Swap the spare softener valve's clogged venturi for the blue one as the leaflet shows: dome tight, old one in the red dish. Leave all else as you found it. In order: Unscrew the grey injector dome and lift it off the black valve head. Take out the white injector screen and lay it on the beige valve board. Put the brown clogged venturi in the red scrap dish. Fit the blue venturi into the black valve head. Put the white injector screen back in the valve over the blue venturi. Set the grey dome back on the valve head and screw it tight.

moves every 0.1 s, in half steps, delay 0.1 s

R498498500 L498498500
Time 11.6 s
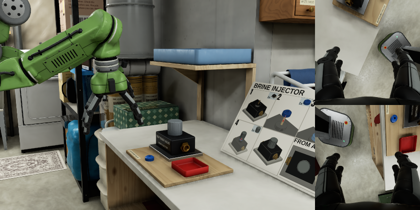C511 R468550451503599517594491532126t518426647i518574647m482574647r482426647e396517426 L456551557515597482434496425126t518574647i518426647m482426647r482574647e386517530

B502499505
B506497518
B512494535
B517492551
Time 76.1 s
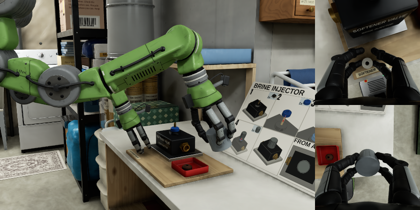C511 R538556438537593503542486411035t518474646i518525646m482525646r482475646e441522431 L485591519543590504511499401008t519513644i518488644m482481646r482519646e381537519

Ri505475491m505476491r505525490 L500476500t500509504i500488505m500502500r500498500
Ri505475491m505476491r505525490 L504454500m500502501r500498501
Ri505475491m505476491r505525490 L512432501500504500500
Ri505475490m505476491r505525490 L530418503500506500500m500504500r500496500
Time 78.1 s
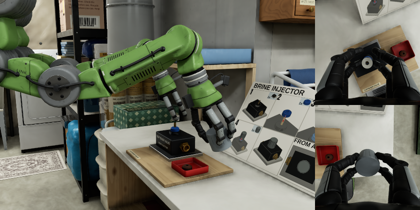C511 R538556438537593503542486411035t518474646i518525646m482525646r482475646e441522431 L518560521543590501501500400019t519518646i518483646m482480647r482519647e416521520

Ri505475491m505476491r505525490 L492510499m500511496
Ri505475491m505476491r505525490 L494518499
Ri505475491m505476491r505525490 L496516500r500489497
Ri505475490m505476491r505525490
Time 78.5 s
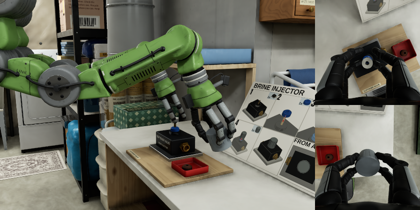C511 R538556438537593503542486411035t518474646i518525646m482525646r482475646e441522431 L518563521543590501501500400019t519518646i518483646m482481647r482519647e415522520

Ri505475490m505476491r505525490 Lm500512496
Ri505475491m505476491r505525490 Lr500488496
Ri505475491m505476491r505525490
Ri505475491m505476491r505525490 L498504502m500513496r500487496
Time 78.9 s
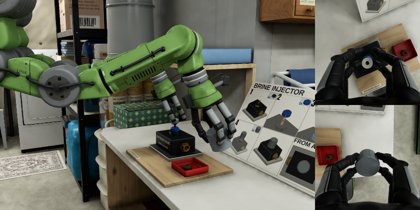C511 R538556438537593503542486411035t518474646i518525646m482525646r482475646e441522431 L518564521543590501501500400019t519518646i518483646m482481647r482519647e415522520

Ri505475490m505476491r505525490 L498516502
Ri505475490m505476491r505525490 L498518500
Ri505475491m505476491r505525490
Ri505475491m505476491r505525490 Lm500514496r500486495
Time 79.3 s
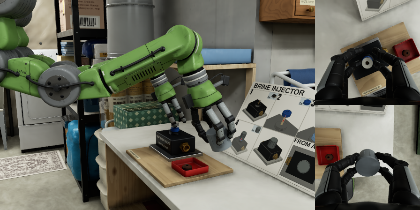C511 R538556438537593503542486411035t518474646i518525646m482525646r482475646e441522431 L518567521543590501501500400019t519518646i518483646m482481647r482519647e415523520

Ri505475491m505476491r505525490
Ri505475490m505476491r505525490
Ri505475490m505476491r505525490 Lt500506500i500494500m500508496r500492496
Ri505475491m505476491r505525490 Lt500511500i500488500m500501497r500499497
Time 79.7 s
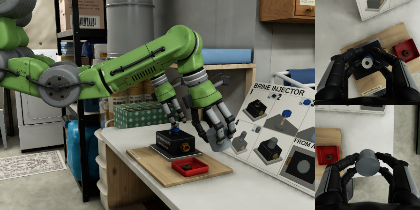C511 R538556438537593503542486411035t518474646i518525646m482525646r482475646e441522431 L518567521543590501501500400019t519518646i518482646m482481647r482519647e415523520

Ri505475491m505476491r505525490 Li500489500m500500497r500501497
Ri505475491m505476491r505525490 Lm500498498r500503498
Ri505475490m505476491r505525490 Lm500497499r500504499
Ri505475490m505476491r505525490 Lm500496499r500505500
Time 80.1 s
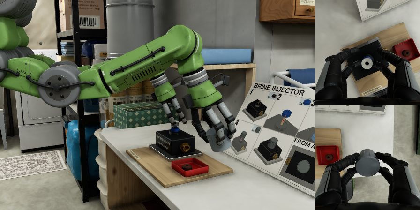C511 R538556438537593503542486411035t518474646i518525646m482525646r482475646e441522431 L518567521543590501501500400041t519528646i518471646m482479645r482521644e415523520

Ri505475491m505476491r505525490 Lm500494501r500506502
Ri505475491m505476491r505525490 L498496502m500494502r500506502
Ri505475491m505476491r505525490 L498484502r500504502
Ri505475490m505476491r505525490 L498464502
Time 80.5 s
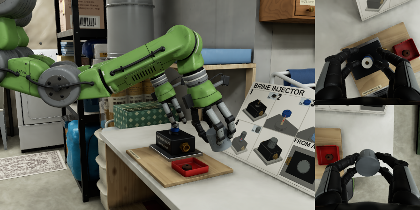C511 R538556438537593503542486411035t518474646i518525646m482525646r482475646e441522431 L518566521543590501501500400042t519528646i518471646m482473646r482528646e415523520

Ri505475490m505476491r505525490 L483456515500498500500
Ri505475491m505476491r505525490 L454462540502494502500
R490496519498496502500i505475491m505476491r505525490 L430476562502490502500
R482490551496486506500i505475491m505476491r505525490 L421482574502488502500
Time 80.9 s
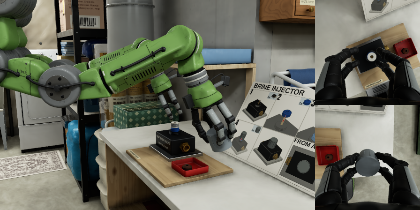C511 R538556438537593503543486411035t518474646i518525646m482525646r482475646e441522431 L513559526543590502504501400042t519529646i518471646m482471646r482529646e412522521

R475488580495478510500i505475490m505476491r505525490 L419486575504488504500
R472492598493474511500i505475490m505476491r505525490 L419490577503488506500
R471496606493472511500i505475491m505476491r505525490 L419492577503486506500
R471498608495470512500i505475491m505476491r505525490 L419494575504486504500
